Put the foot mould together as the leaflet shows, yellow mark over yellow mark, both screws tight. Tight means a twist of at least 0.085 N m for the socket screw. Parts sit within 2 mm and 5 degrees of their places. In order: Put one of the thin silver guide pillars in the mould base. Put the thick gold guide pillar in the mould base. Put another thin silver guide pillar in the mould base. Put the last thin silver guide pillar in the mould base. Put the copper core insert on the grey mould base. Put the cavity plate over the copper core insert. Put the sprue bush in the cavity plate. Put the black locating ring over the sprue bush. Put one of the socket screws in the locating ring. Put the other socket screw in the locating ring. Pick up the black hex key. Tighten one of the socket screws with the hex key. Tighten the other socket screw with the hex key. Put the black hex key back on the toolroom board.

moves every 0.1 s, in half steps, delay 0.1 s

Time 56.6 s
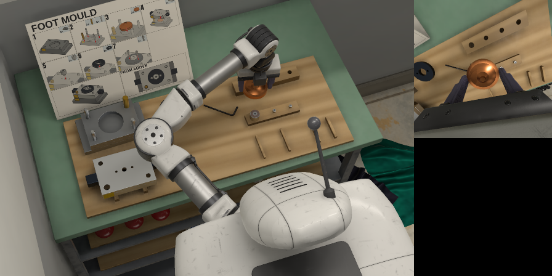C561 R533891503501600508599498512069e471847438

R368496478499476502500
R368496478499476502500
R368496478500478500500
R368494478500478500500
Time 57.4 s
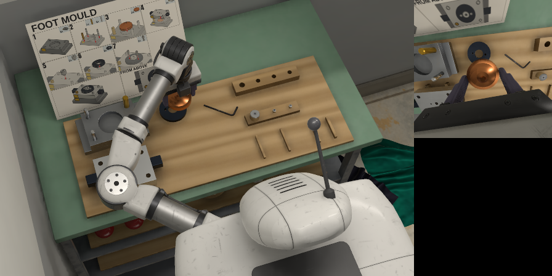C561 R480891495498600508590499543069e451849409

R368494478499476502500
R368496478501476503500
R370498479501478503500
R379504478500480500500
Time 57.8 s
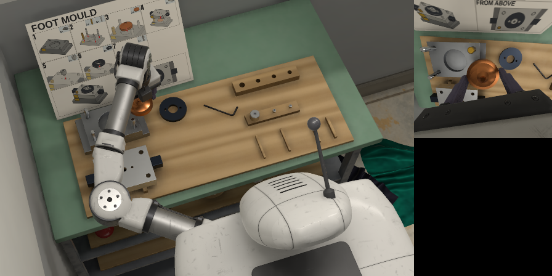C561 R454891491496600507582499557069e447849399

R397514481500482500500
R434536489500488500500
R470554496
R496552501
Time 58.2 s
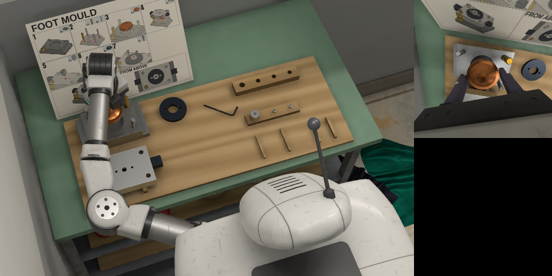C561 R436896487496600507576499565069e446851395

R500536500
R503514499
hold
hold
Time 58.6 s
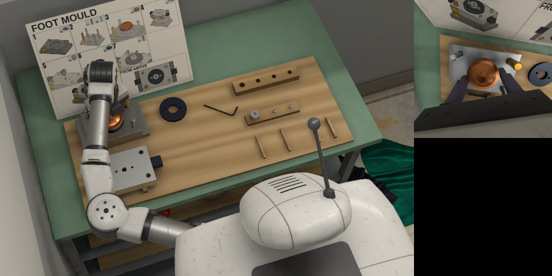C561 R435903487496600507576499565069e445855394

R500496500
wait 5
R503496499
hold
hold
hold
R501502498500498500500
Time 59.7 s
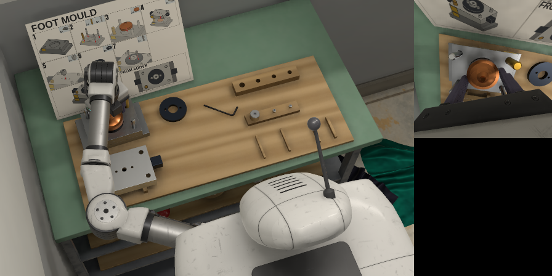C561 R436903487496600507576499565069e445856394

R501508498
R501512498e499516497
R501514498e499514497
R501514498e499512497
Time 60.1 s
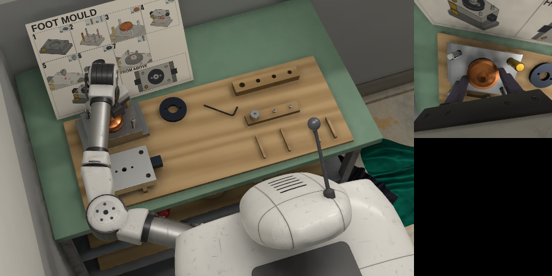C561 R436905487496600507575499566069e445857394

R501510498
R502506501
hold
hold
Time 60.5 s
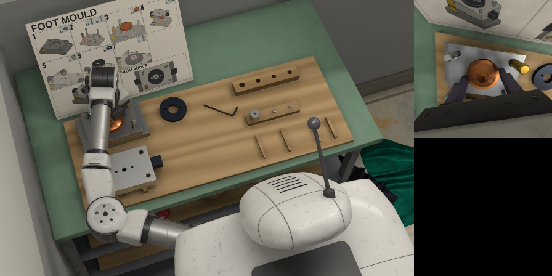C561 R435908487495600507575499566069e445859393

R500500500500500500511
hold
hold
hold
hold
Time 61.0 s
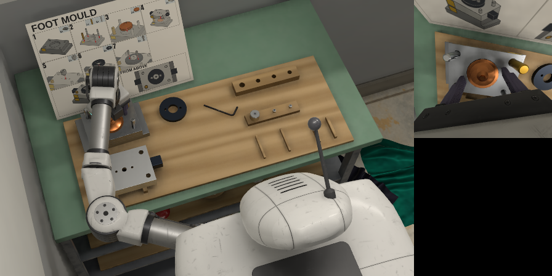C561 R436908487495600506575499566080e445859394

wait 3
R500498500
hold
hold
R500492500
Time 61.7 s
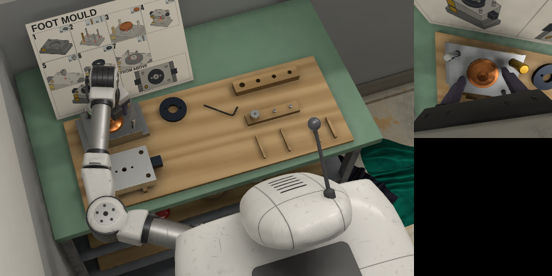C561 R435908487495600507575499566080e445859394

R500484500
R500470500
R500460500
R500454500
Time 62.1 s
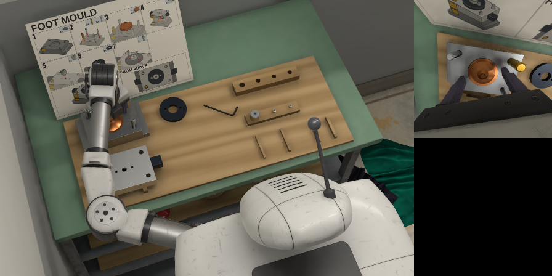C561 R435905487495600507575499566080e445857394

R500456500
R500466500
R500476500
R500488500
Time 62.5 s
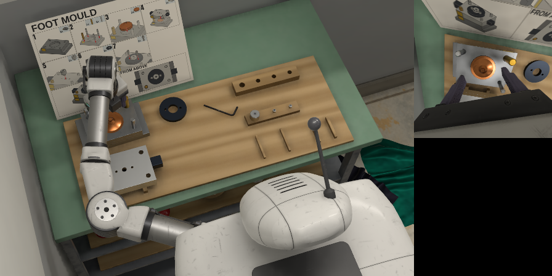C561 R436896487495600507575499566080e445853394

hold
hold
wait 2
R502494494500496500530
R504490489501488503500
